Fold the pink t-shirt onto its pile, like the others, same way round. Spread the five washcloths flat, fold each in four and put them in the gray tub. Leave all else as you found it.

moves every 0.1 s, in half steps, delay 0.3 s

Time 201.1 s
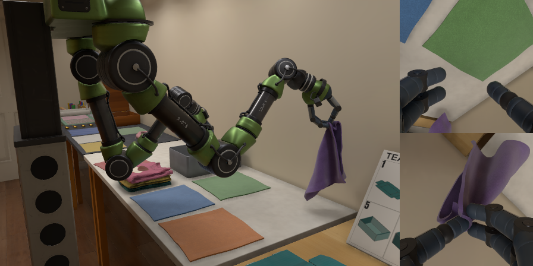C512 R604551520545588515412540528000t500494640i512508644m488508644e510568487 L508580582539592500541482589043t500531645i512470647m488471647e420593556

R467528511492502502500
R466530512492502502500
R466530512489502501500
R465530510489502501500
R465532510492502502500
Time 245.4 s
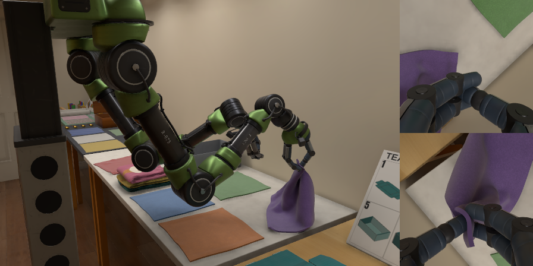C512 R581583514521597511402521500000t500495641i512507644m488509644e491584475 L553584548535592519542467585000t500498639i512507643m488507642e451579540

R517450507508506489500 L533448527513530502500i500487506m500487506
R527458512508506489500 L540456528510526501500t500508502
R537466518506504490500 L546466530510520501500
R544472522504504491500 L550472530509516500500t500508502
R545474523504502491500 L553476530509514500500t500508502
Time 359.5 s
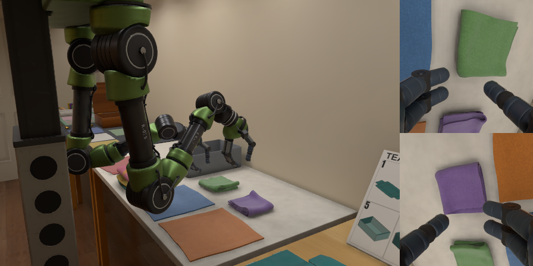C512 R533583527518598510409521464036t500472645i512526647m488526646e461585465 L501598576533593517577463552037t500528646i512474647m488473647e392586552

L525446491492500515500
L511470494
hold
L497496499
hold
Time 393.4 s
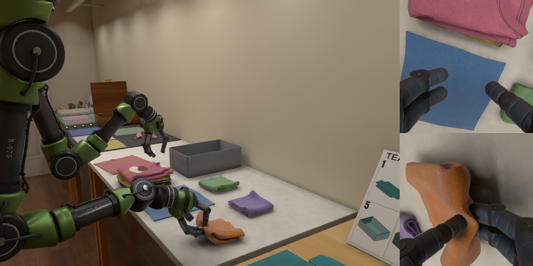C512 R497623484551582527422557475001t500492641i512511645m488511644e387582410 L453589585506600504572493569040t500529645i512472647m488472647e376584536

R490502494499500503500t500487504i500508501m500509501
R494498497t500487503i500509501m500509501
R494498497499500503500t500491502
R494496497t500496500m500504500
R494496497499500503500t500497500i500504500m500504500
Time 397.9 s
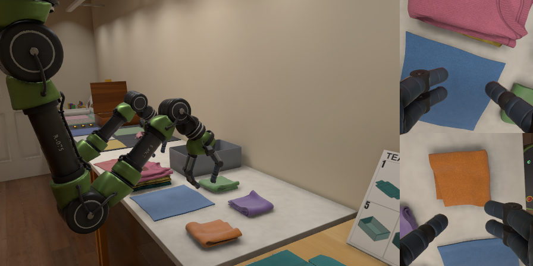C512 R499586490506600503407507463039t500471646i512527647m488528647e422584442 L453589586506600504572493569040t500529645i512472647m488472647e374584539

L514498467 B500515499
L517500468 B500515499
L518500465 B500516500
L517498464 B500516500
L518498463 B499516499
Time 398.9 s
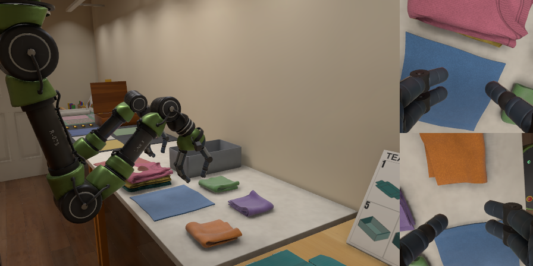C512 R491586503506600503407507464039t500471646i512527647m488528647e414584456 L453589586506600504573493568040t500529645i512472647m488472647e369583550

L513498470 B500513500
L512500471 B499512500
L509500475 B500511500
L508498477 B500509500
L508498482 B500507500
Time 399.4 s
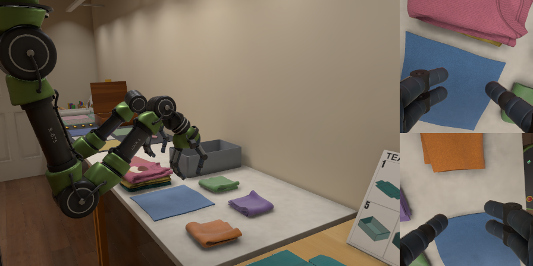C512 R488586510506600503407507464039t500471646i512527647m488528647e411584463 L453589586506600504573493568040t500529645i512472647m488472647e367583555

L508498485 B500506499
L505498488 B500504499
B500502500
L500498496500498500500
hold
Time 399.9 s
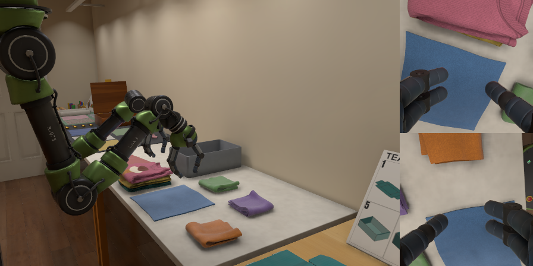C512 R486586513506600503407507464039t500471646i512527647m488528647e409584466 L453589585506600504573493568040t500529645i512472647m488472647e367583557

hold
hold
hold
R492504523500496500500 L498502496500510500500
R486512549498492501500 L499506494501518502500
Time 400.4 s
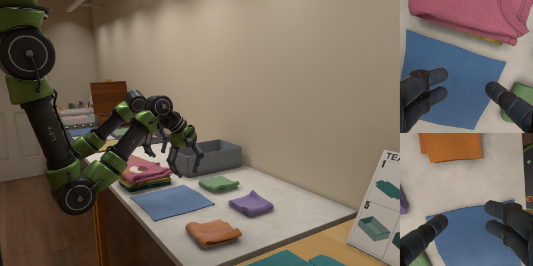C512 R486586513506600503407507464039t500471646i512527647m488528647e409584466 L454589585506600504572493569040t500529645i512472647m488472647e367583558

R482516567498488501500 L498510492499524503500
R480518572498488501500 L498510492499526503500
R479520571498488501500 L498510492499528503500
R480518568498488501500 L498508492501526502500
R485512547 L499506494500518500500
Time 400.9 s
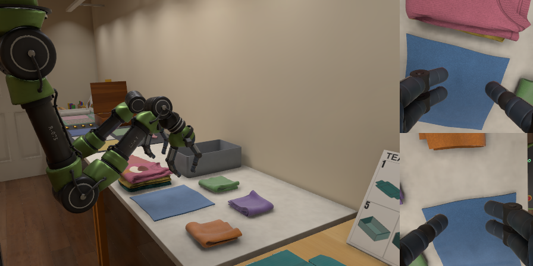C512 R483589523506600503409506459039t500471646i512527647m488528647e409583469 L454590584505600503580494560040t500529645i512472647m488472647e366583558

hold
hold
L498498496
R499498498
hold
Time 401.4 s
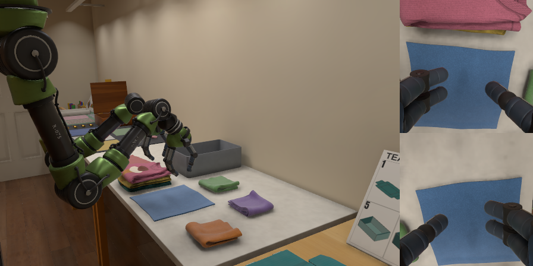C512 R481592532505600502411505454039t500471646i512527647m488528647e410583472 L454592583505600502587495550040t500529645i512472647m488472647e365583558

hold
hold
L496498500
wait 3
R498528501501498502500 L501528497499500503500
R499556503499498503500 L503556496
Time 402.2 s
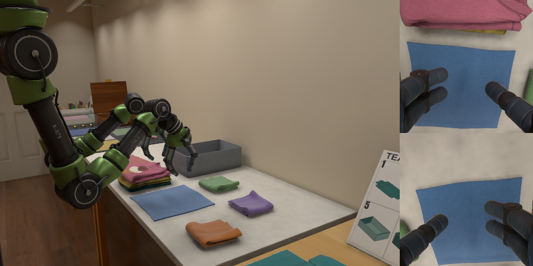C512 R481591532505600502411505454039t500471646i512527647m488528647e410583472 L453591583505600502587495550040t500529645i512472647m488472647e364583558

R500578504497498504500 L502578495499502503500
R500582504497498504500 L502584495499502503500
R500584504499496503500 L502584495497500504500
R499584503499496503500 L502586495497500504500
R500584504499496503500 L502584495497500504500
R500582504499498503500 L502582495
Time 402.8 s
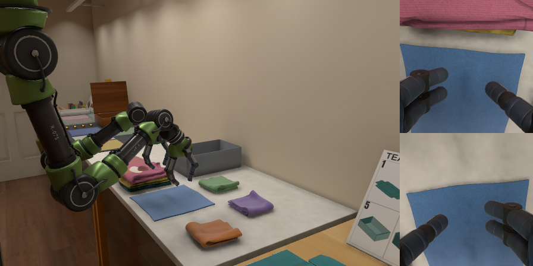C512 R481604533503600501412503453039t500471646i512527647m488528647e407584469 L454604582502600501587497549040t500529645i512472647m488472647e360584556

R499570503 L500568496
R500554500 L498554496500500500500
R499542498 L497542499
R499536498 L497536499
R499528498 L497528499
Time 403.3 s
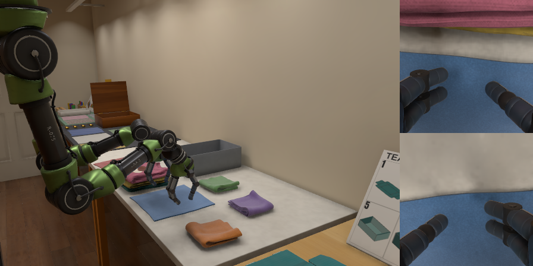C512 R481622534500600500413500451039t500471646i512527647m488528647e405584466 L455622581500600500587500549040t500529645i512472647m488472647e356585556

R497520499 L499520498
R497512499 L499514498
R497510499 L500510500
Ri500501500
hold
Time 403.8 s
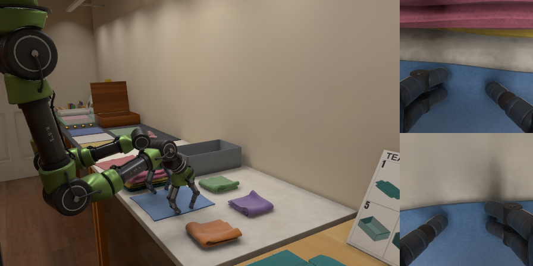C512 R481628534501600500413500451039t500471646i512527647m488528647e404585466 L454628581500600500587500549039t500529645i512472647m488472647e355585556

hold
Rt500504499i500498500m500498500 Lt500496499i500503499m500503499
Rt500510497i500492498m500492498 Lt500487497i500510498m500510498
Rt500517495i500487497m500487497 L497506499t500479493i500516496m500516496
Rt500516495i500487497m500487497 Lt500480493i500516496m500517496
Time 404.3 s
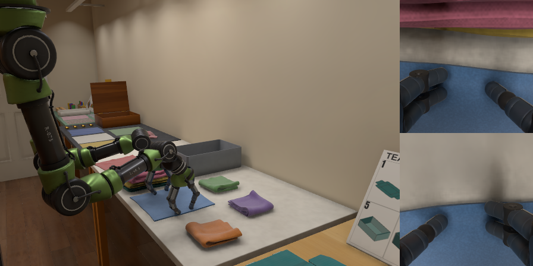C512 R481629534501600500413501451039t500472645i512528646m488528646e404585466 L455629581500600500587500549039t500528645i512472646m488472646e356585556

Rt500517494i500486496m500486496 Lt500484494i500514496m500515496
Rt500508498i500492499m500492499 Lt500495500i500506500m500507500
Rt500502500i500497500m500497500 Lt500500502i500502501m500502501
Rt500497503i500501502m500501502 Lt500503503i500499502m500499502
Rt500491504i500506503m500505503 Lt500509504i500494502m500494502
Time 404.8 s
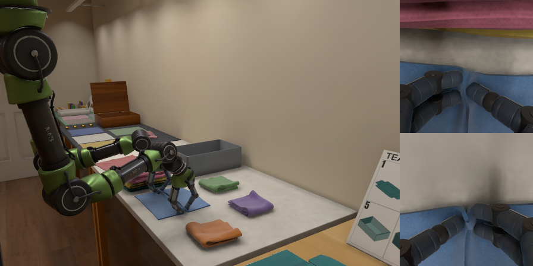C512 R481630534500600500413500451004t500491640i512512642m488513643e404585466 L454630581500600500587500549003t500508640i512488643m488489643e355585556

Rt500488505i500509503m500508503 Lt500512505i500491503m500491503
Rt500488504i500510503m500509503 Lt500512504i500490503m500490503
Rt500490502i500509502m500509502 Lt500510502i500491502m500490502
Rt500492502i500508502m500508502 Lt500508502i500493502m500492502
Lt500507501i500494501m500493501
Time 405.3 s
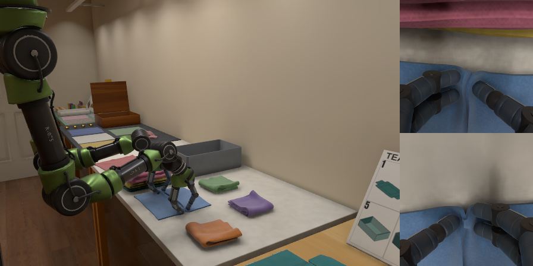C512 R481629534501600500413501451018t500481645i512517645m488517645e404585466 L455629581501600500587499549018t500518645i512483646m488483646e355585556

Rt500500501i500501501m500501501 Lt500503501i500497501m500497501
Rt500510497i500494499m500493499 Lt500491498i500505499m500506499
Rt500521492i500485495m500485495 Lt500480493i500514496m500515496
Rt500527487i500479492m500479492 Lt500471486i500522491m500522491
Rt500517492i500485495m500485495 Lt500478489i500518493m500518493
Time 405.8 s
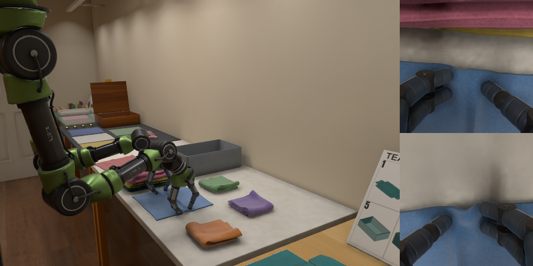C512 R481629534501600500413501451025t500478645i512521646m488520646e404585466 L455629581501600500587499549027t500523646i512478646m488479646e355585556

Rt500506498i500494499m500493498 Lt500491496i500509497m500509497
Rt500502501i500498501m500496500 Lt500496500i500505500m500505500
Rt500501501m500497500 Lt500497500i500504500m500504500
Rt500504500i500497500m500496500 Lt500494498i500506499m500506498
Rt500507497i500494498m500493498 Lt500490496i500509497m500509497
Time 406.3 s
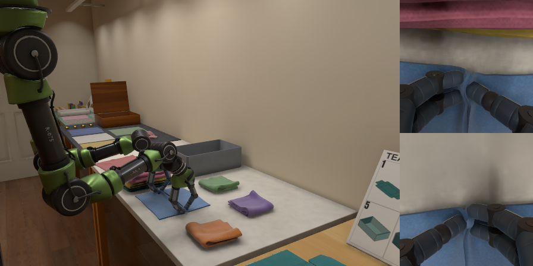C512 R481629534501600500413501451002t500491641i512510644m488510644e404585466 L454629581500600500587500549002t500509641i512489643m488490644e355585556

Rt500510496i500491497m500491497 Lt500487494i500511496m500511496
Rt500516492i500486494m500486494 Lt500480489i500517492m500517492
Rt500519490i500484493m500483493 Lt500478487i500519491m500519491
Rt500522487i500481491m500480491 Lt500478487i500519491m500519491
Rt500523486m500480490
Ri500481491m500480490 Lt500477487i500519491m500519491
hold
hold
Lm500520490
Rm500479490 Li500520491
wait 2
R499486498502500499500 L500486500501500497500t500477486
R500468500503502496500 L500468500503500496500
R500452500503502494500t500524486 L501452502505500493500
R500446500504502491500 L501446502508502493500
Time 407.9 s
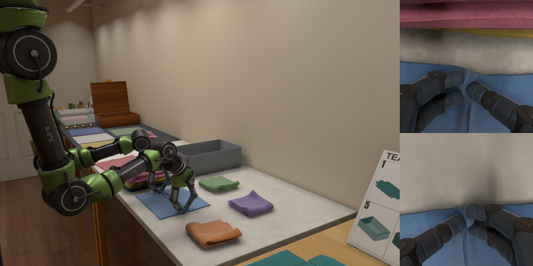C512 R481629534501600500413501451000t500492642i512508644m488509645e404585466 L454629581500600500587500549001t500508642i512490644m488491644e355585556

R499444498504502491500 L500446500508502493500
R499446498504504491500 L500446500508502493500
R500446500503504494500i500481490 L501446502508502493500
R501448502505504493500 L501446502508502493500
R506450503506502490500 L506450503509500491500
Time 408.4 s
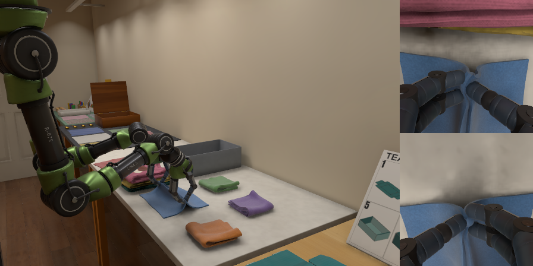C512 R482618534506600503412507453000t500492642i512508644m488509645e403585465 L455618581505600505587493548001t500508642i512490644m488491644e355585555

R509454504508500485500 L512454505511500487500
R512458505508500482500 L515458506512500484500
R513460507508500482500 L515460508514502483500
R514460508510500481500 L515460508514502483500
R515460508510500481500 L516460509512502484500
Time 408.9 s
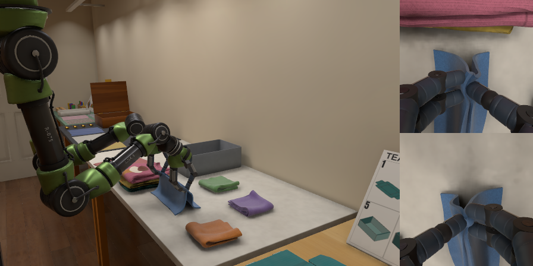C512 R483608535515599508413517454000t500492642i512508644m488509645e402585465 L457608583513599512587483547001t500509642i512491644m488491644e355585555

R515460508510500481500 L516460509511500483500
R515462508510500481500 L516464509511500483500
R518480508510500481500t500524485 L520480512512502480500
R525500512513500477500 L528500514513502477500
R528516514513500474500 L532516517513502474500
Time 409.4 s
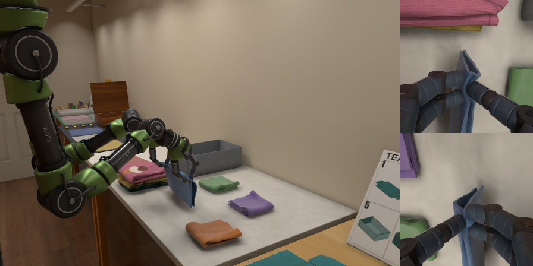C512 R487600537528595515416532456000t500492642i512507644m488508645e401585464 L461600585525595520584469544001t500509642i512491644m488491644e354585555

R528522514513500474500 L531522515513502474500
R513526507510500481500 L514526508510502481500
R496528497507500487500 L496528497507502487500
R482528492 L482528492
R477530487502500495500 L477530487502500495500
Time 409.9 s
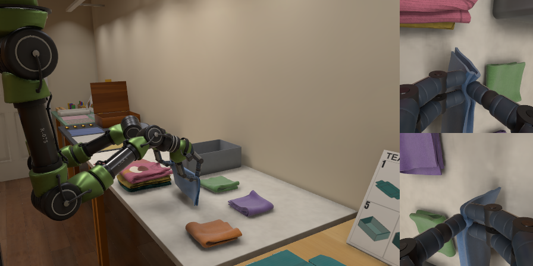C512 R493602540543587523423549459000t500492642i512507644m488508644e398586460 L468602588540587528578452539000t500509642i512491644m488492644e350586554

R475530488502500495500 L475530488502500495500
R474530487 L475530488502500495500t500476485
R472530486 L472530486
R467530481 L465530482
R463528479 L462530480
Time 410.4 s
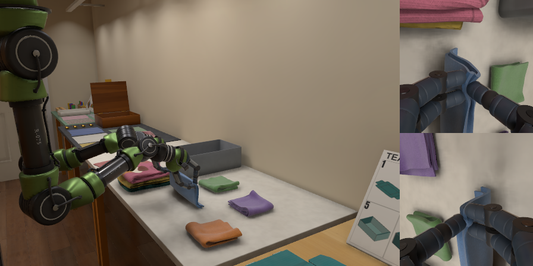C512 R489608538547585524425553460000t500491642i512507644m488508644e393586455 L464608586544585529576448538000t500509642i512491644m488492644e342586553

R459528479 L459528479
R459528479 L459528479
R459528479 L460528481
R461528478 L462528480
R462526480499500503500 L460526481499500503500
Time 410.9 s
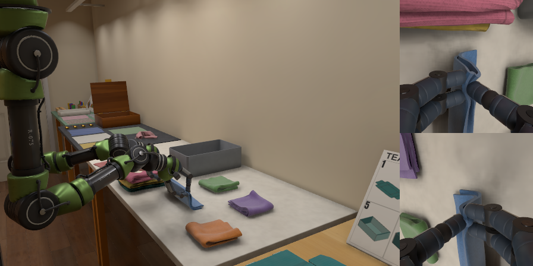C512 R482615534547585524425553460000t500491642i512507644m488508644e387586448 L456615582544585529576447538000t500509642i512491644m488492644e332585552

R462524480 L460524481
R461524478499500503500 L459524479497500504500
R459524479499500503500 L461524478497500504500
R462522480497500504500 L462522480
R474516487 L473516488
